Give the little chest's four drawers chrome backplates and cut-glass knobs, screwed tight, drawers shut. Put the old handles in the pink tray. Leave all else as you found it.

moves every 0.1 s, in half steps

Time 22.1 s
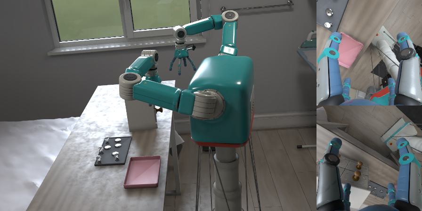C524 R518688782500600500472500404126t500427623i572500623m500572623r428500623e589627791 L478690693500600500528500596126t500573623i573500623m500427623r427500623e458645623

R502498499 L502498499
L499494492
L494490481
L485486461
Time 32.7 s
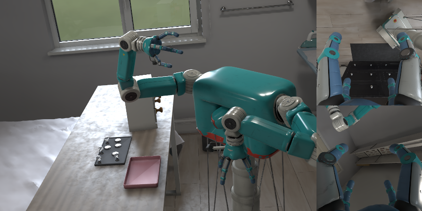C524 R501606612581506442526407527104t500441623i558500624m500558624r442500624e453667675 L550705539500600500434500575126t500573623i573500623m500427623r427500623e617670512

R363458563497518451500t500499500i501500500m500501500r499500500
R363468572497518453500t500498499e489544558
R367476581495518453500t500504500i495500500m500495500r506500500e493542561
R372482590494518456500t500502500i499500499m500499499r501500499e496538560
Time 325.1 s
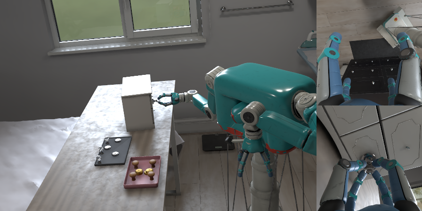C524 R479747816400499495496454589020t500483621i517500622m500517622r483500622e563744753 L569706549501600499441501581126t500573623i573500623m500427623r427500623e634675514

R502502499382500492500e480498502
R502502499382500492500
R502502499380498493500
R503502501380498493500
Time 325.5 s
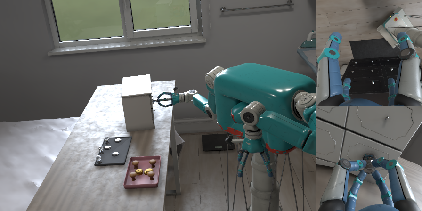C524 R479747816400499494495550586020t500483622i517500622m500517622r483500622e565743753 L569706549501600499441501581126t500573623i573500623m500427623r427500623e634675514

R503502501382500492500
R502502499382500492500
R502502499380500493500
R500502500380498493500
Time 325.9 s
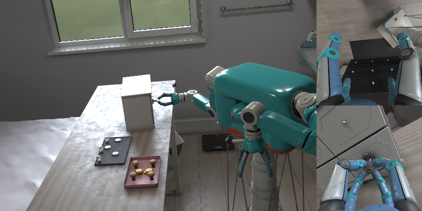C524 R479747816400499495499599515020t500483622i517500622m500517622r483500623e567742754 L569706549501600499441501581126t500573623i573500623m500427623r427500623e634675514

R500502500382498492500
R500502500384498492500i489499494m500489494r512499494
R502502499416500494500t500503499i495500498m500495498r505500498
Rt500499500i501500500m500501500r499500500
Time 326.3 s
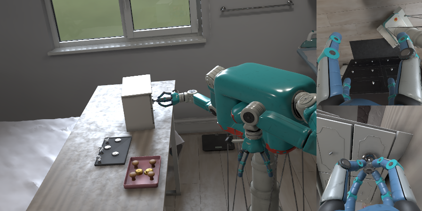C524 R479747816400500494503581441021t500483622i517500622m500517622r483500623e570741756 L569706549501600499441501581126t500573623i573500623m500427623r427500623e634675514

R504502501528500503500t500498500i502500500m500502500r498500500
R506502500584500506500t500497500i503500500m500503500r497500500
R506502500612502508500t500496500i504500500m500504500r497500500
R504500499618502508500r497500500
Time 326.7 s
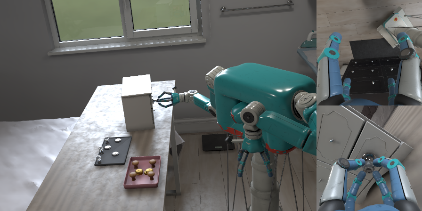C524 R479747816400500494500599485027t500480622i520500622m500520622r480500623e568742755 L568706549501600499441501581126t500573623i573500623m500427623r427500623e634675514

R504500501618500508500i504500500m500504500r496500500
R504500501618500508500t500498500i503500500m500503500
R502500499619500510500t500498500i503500500m500503500r497500500
R502500499618500508500t500498501i502500501
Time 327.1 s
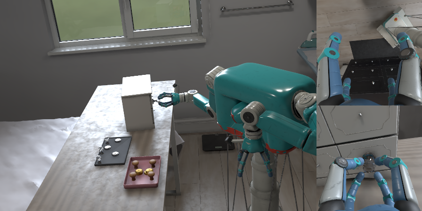C524 R479747816400500494496574567034t500477622i524500622m500523623r476500623e566743754 L569706549501600499441501581126t500573623i573500623m500427623r427500623e634675514

R502500499618502508500
R504500499619502510500t500499501
R504500501618500508500
R504502501618500508500
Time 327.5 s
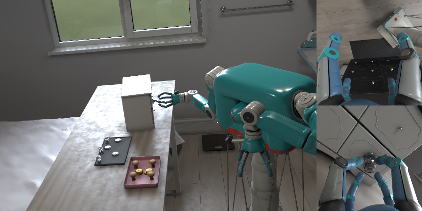C524 R479747816400500494494494600036t500475623i525500623m500525623r475500623e564743753 L568706549501600499441501581126t500573623i573500623m500427623r427500623e634675514

R502500499618500508500
R502500499618502508500t500502500i498500500r501500500
R504500499619502510500i496500499m500498500r503500500
R504502499616500508500t500501500i499500500m500500501r501500500
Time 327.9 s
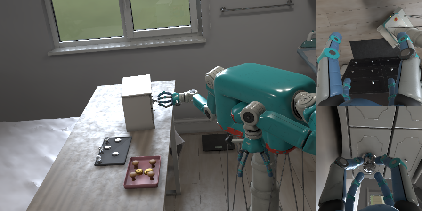C524 R479747816400499495497419558035t500476623i524500623m500524623r476500623e562744752 L569706549501600499441501581126t500573623i573500623m500427623r427500623e634675514

R502502499582500505500t500505500i495500500m500496500r505500500
R503500501535500503500m500496500
R502500499t500505500i495500500m500495500r505500500
Rt500504500i495500500m500495500r505500500
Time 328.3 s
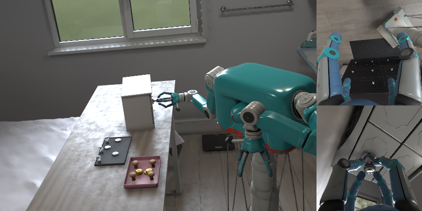C524 R479747816400499494499403525028t500480623i520500623m500521623r479500623e561744752 L569706549501600499441501581126t500573623i573500623m500427623r427500623e634675514

Rm500495500
Rt500503499i495500498m500496498r504500498
R504500501497500499500t500506497i491500495m500492496r508500496
R502500499465500497500i490500494r509500495
